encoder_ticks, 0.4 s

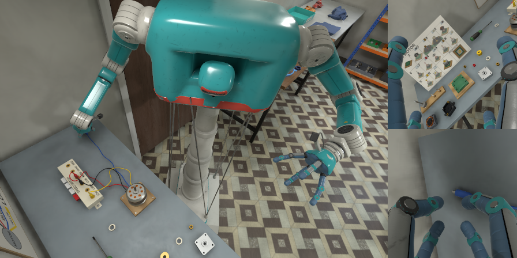R joints -33 30 8 89 4 -82 -11, 11 -619 61, -41 -43 -81, 90 -6 -43, 34, tips 0 -24 123, 24 0 123, 0 24 123, -24 0 123. L joints -17 52 -1 131 -89 40 -125, 347 256 378, 54 -75 -37, -77 -63 15, 126, tips 0 73 123, 73 0 123, 0 -73 123, -73 0 123. Torso joints 680. Base. Camera 650 -57 896, -66 1 -76, -9 99 8
1678,2390,2141,3066,2095,1114,1924,34,0,-24,123,24,0,123,0,24,123,-24,0,123,1849,2644,2039,3538,1036,2507,629,126,0,73,123,73,0,123,0,-73,123,-73,0,123,680,0,0,2048

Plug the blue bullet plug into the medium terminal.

1728,2374,2105,2942,2022,1148,1965,34,0,-24,123,24,0,123,0,25,123,-24,0,123,1849,2644,2039,3538,1036,2507,629,126,0,73,123,73,0,123,0,-73,123,-73,0,123,680,0,0,2048
